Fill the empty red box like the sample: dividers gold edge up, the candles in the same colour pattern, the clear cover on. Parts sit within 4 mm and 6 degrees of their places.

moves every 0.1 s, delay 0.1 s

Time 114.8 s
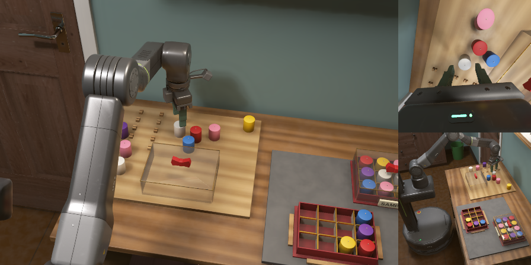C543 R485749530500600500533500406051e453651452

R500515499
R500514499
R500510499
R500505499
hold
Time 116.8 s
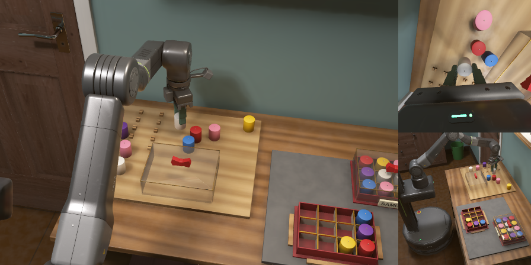C543 R487742529500600500534500406035e454647448

R532483470500498500500
R537493465500498500500
R539499463499497500500
R539500464499497500500
R538500464500498500500
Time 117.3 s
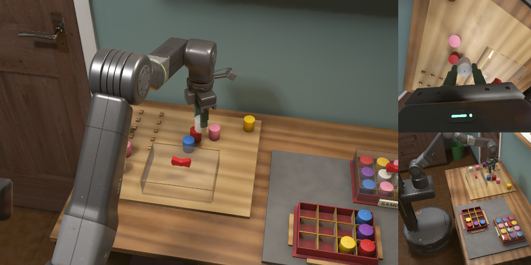C543 R508737510500600500539500408035e464639438

R538500464500497500500
R538501463500497499500
R539501464500498499500
R539500464500498500500
R538501464500497500500
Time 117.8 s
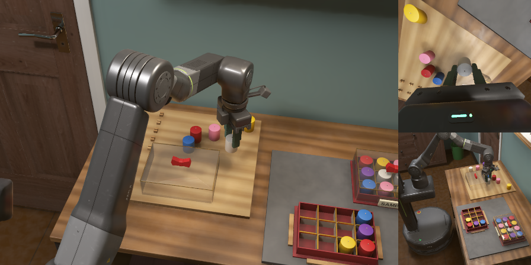C543 R528737492500600500542500409035e475635429

R538501464500497500500
R538500464499497499500
R538500464499497499500
R538501464500497500500
R538501464500498500500
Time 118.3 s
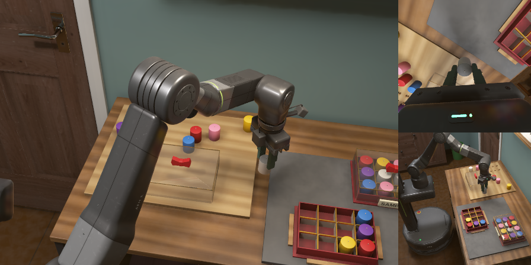C543 R552738470500600500548500412035e486636421

R538501464500498499500
R538500464500497499500
R538500463500497500500
R537500463500498500500
R537501464500498499500
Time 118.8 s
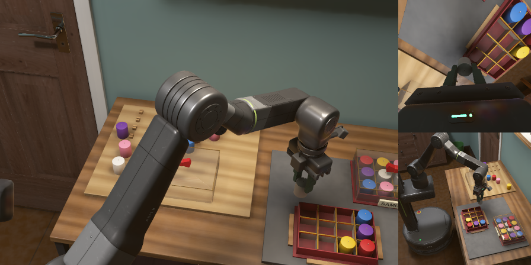C543 R573739450499600500552501415035e499640413

R537501465500497499500
R536502467499497500500
R530504472499498500500
R523506477
R514506485500499499500
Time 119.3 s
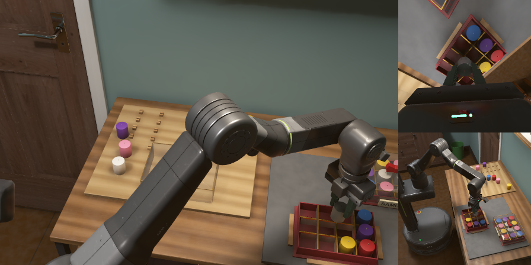C543 R592742433499600500556500417035e510647407

R507506492
hold
hold
hold
hold
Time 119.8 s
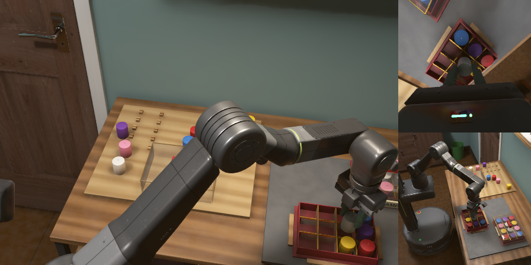C543 R594744432500600500556500417035e512648407

hold
R498499500
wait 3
R499506499
R499513499
R499518499
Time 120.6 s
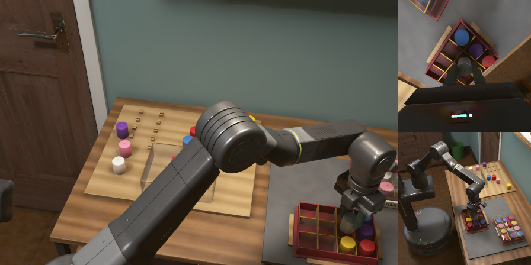C543 R593748432500600499556500417035e513649407

R499519499
R499515499
R499509499501500500510
R499503499501500500508
R499500499
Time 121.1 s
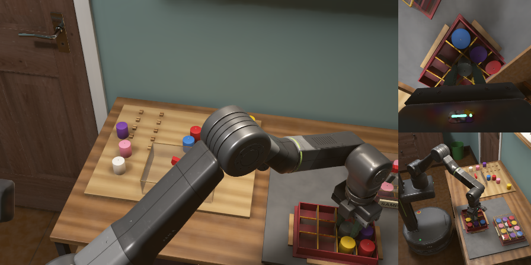C543 R593754431500600500556500417035e515652408

hold
hold
hold
hold
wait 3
R499492500
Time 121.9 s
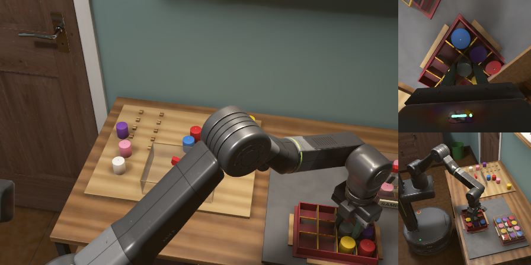C543 R593754431500600500556500417043e515652408

R498484501
R492480507
R484482516
R474487528
R467492537500500500507
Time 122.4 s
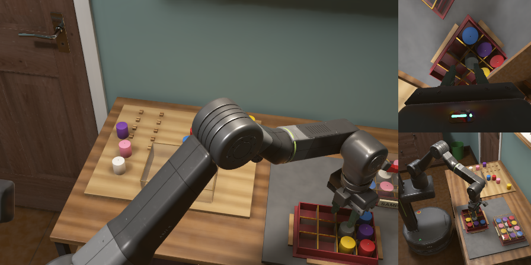C543 R587746439500600500556500417043e508647410

R464496541
R463498541
R464498541
R463498541
R463499541
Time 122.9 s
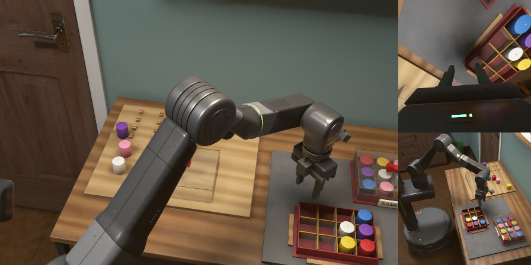C543 R565745465500600500556500417050e496643420

R463498541
R464498541
R464498541
R463499540
R463498540
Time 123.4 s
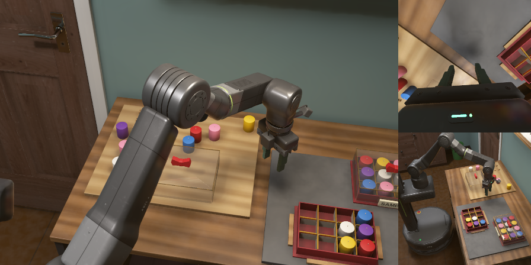C543 R547745485500600500556500417050e485643431

R464498541
R464499541
R464499541
R463498540
R464499540
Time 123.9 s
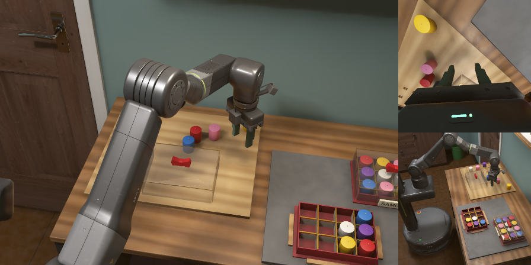C543 R525744511500600500556500417050e475648442

R465500539
R470502533
R476504526
R485506516
R492506508
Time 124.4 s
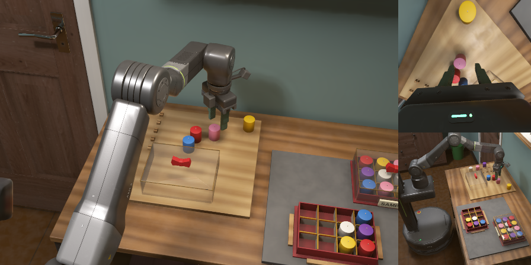C543 R513746525500600500556500417050e468655451

R497503503
hold
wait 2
R499504500
R498509501
R498514500
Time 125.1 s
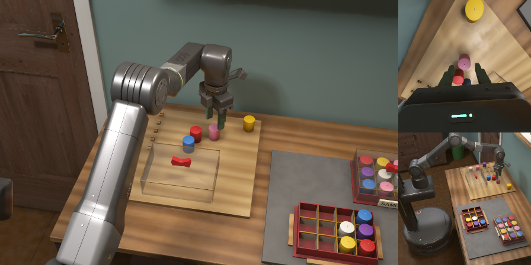C543 R512749527500600500556500417050e468657452

R499515499
R499512499
R500508500
hold
hold
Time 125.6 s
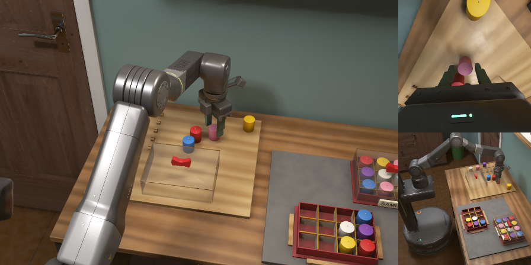C543 R512755527500600500556500417050e468659454

R499499499500500500475
hold
hold
hold
hold
hold
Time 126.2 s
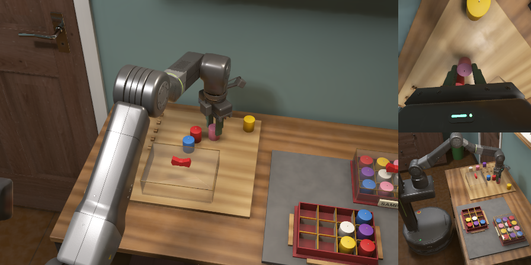C543 R512755527500600500556500417035e468659454

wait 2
R499492499
R500484498
R505474494
R511469488
R522473477
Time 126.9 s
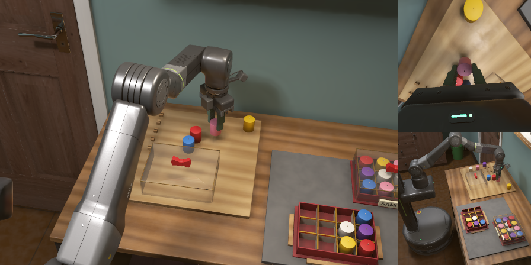C543 R514746524500600500556500417035e469654450

R531482467
R536490463
R537496462
R537499462
R537499462
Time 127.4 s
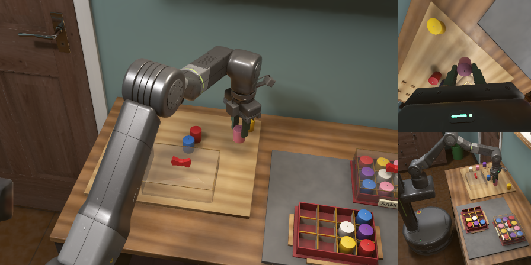C543 R536741503499600500556501417035e478647439

R537498461
R537498462
R536499462
R536499462
R537498462
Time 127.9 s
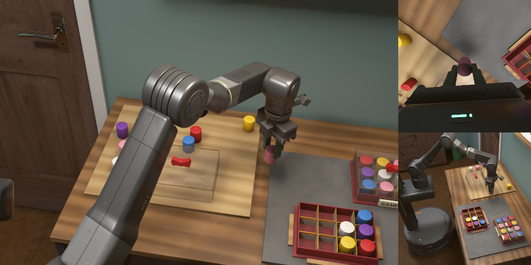C543 R555741484499600500556501417035e489645430

R537498462
R536498462
R536498462
R537499462
R537499462
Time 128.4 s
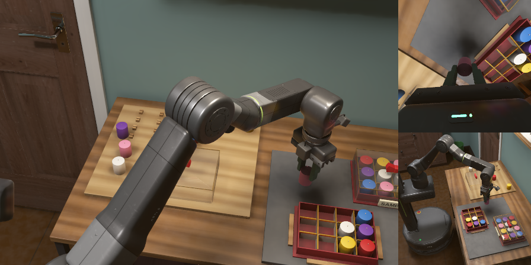C543 R576740463500600500556501417035e501647420

R535499462
R534500464
R529503469
R523504476
R513505485
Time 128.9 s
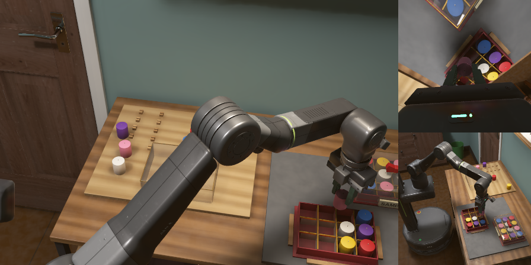C543 R594742445499600500556501417035e512653413

R506506492
hold
R500500498
hold
hold
R498506500
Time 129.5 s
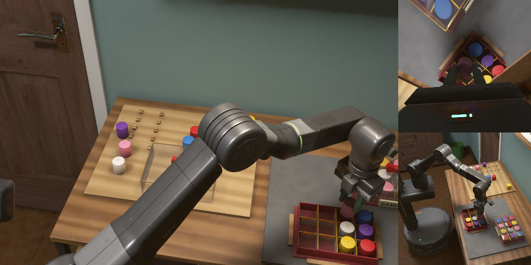C543 R596744443500600500556500417035e513654412

R497513501
R498518500
R499519499
R499515499
R499509499500500500510
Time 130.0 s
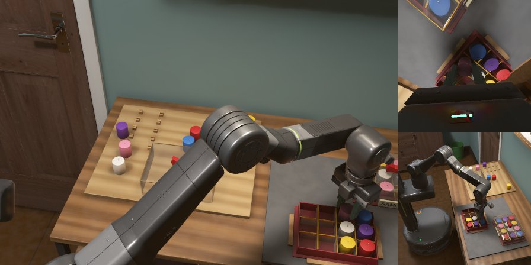C543 R595752443500600500556500417035e515657414

R499504500500500499508
hold
R498499499500500500500
R499499499
hold
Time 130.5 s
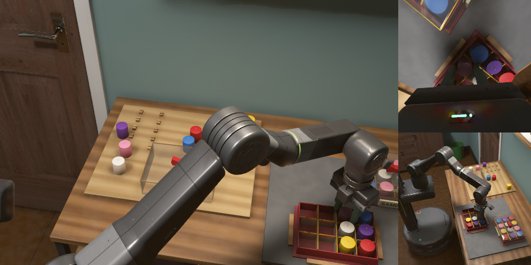C543 R595754443500600500556500417043e515658414

hold
hold
R499492499
R497484500
R491476503
R482474507
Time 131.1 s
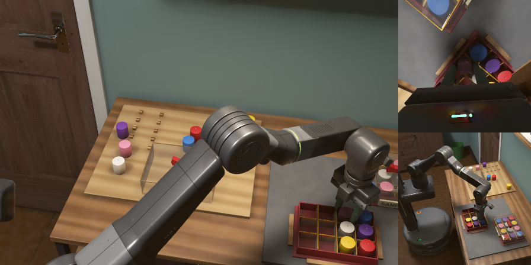C543 R595750444500600500556500417043e513654413

R468478513
R456485518500500500507
R451492520
R450496520
R449497520
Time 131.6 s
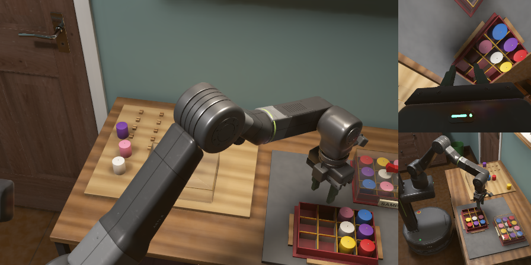C543 R571742454500600500556500417050e498640416

R449497520
R450497521
R450497521
R450497520
R450497520
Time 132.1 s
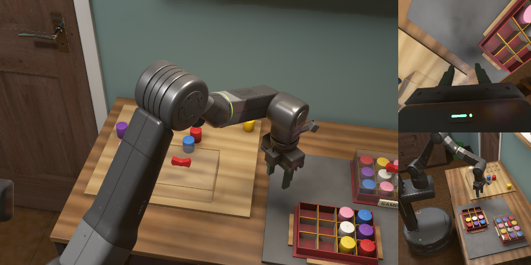C543 R546741464500600500556500417050e481631418

R450497521
R450497521
R450498520
R450497520
R450497520
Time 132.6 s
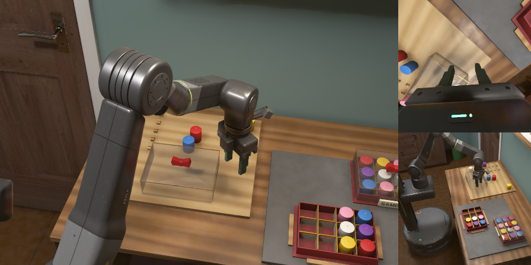C543 R516739477501600500556500417050e466626421

R450497521
R450498521
R450498521
R450498520
R450497520
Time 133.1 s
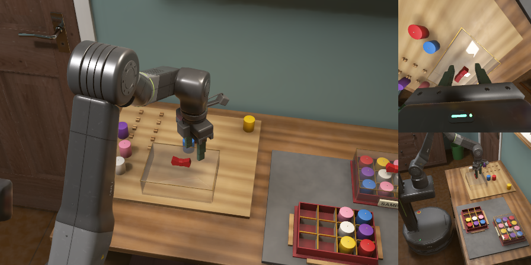C543 R488739489501600500556499417050e453625424

R450497520
R450498520
R451498521
R451498521
R452502520
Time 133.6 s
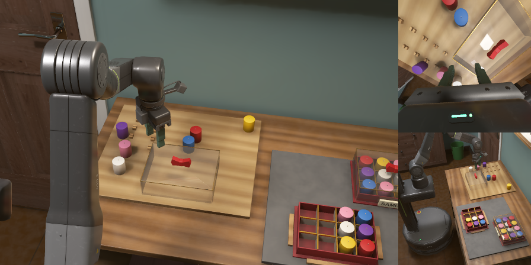C543 R461738501501600500556499417050e440626428

R455508518
R465515514
R477520509
R489518504
R497512501
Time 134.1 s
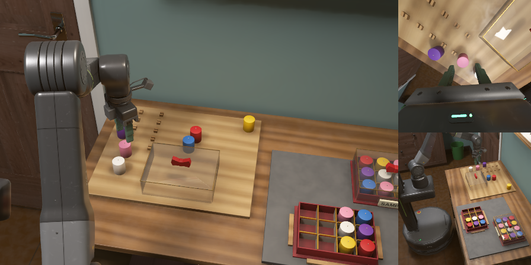C543 R444746509501600500556499417050e432632435

R500505499
hold
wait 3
R501500499
hold
R501499499
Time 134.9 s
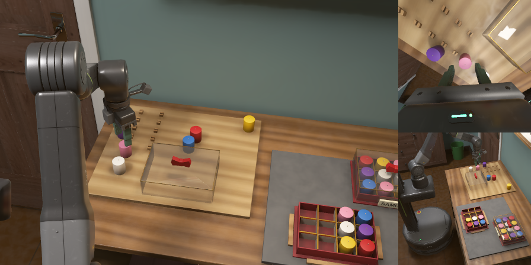C543 R444747508500600500556500417050e433632436

hold
hold
R501504499
R501509499
R501514498
R501515498
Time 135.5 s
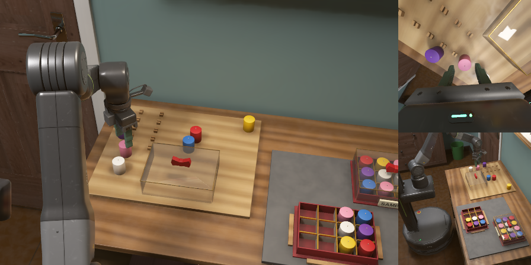C543 R445750508500600500556500417050e433634437

R501512499
R500508499
hold
hold
R500499500500500500475
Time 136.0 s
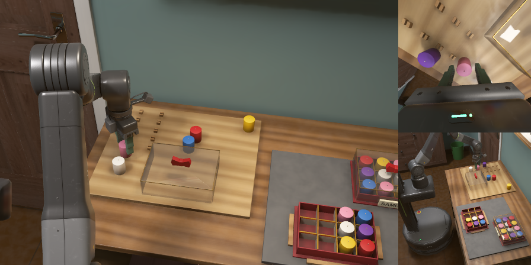C543 R445755508500600500556500417050e433635439

hold
R500500499
hold
hold
hold
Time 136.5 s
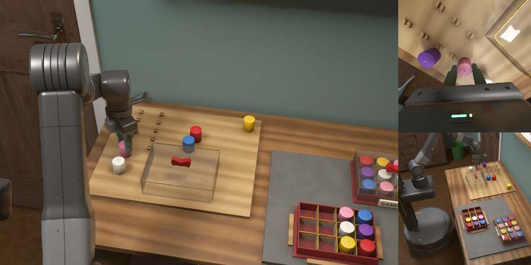C543 R445755508500600500556500417035e432636439

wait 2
R501492499
R501484499
R500470499
R501460498
R507458494
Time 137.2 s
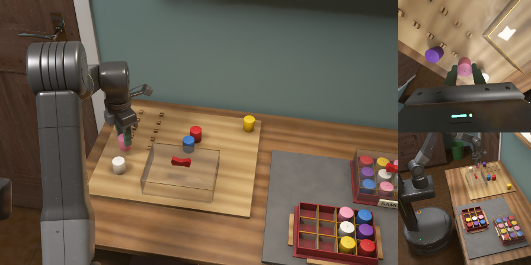C543 R445741508500600500556500417035e433631434

R516462489
R529473482
R540484475
R544492471
R545497470
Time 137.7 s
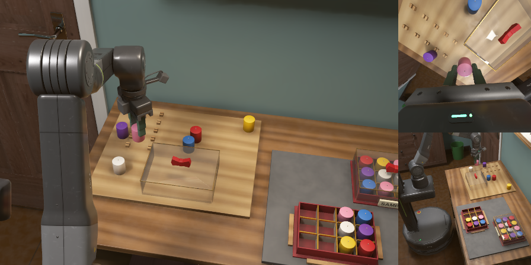C543 R464731496500600500556500417035e441623422

R545499471
R545499471
R545499471
R544499470
R544499471
